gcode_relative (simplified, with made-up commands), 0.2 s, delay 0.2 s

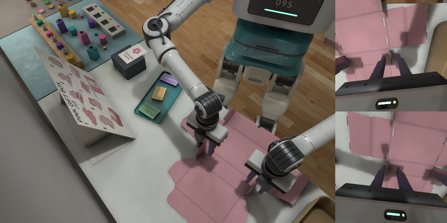R 525 -98 52, 2 5 -100, 32 95 5, 40. L 591 96 52, -2 -5 -100, 32 95 -6, 40. Base. Camera 932 -30 910, -49 -25 -84, -39 92 -5

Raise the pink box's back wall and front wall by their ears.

T1 G91 G1 X4.1 Y-4.9 Z-9.5 A-0.7 B0.1 C-0.2 S16.4
T2 G91 G1 X4.6 Y-3.7 Z-10.1 A0.7 B-0.3 C0.0 S10.0
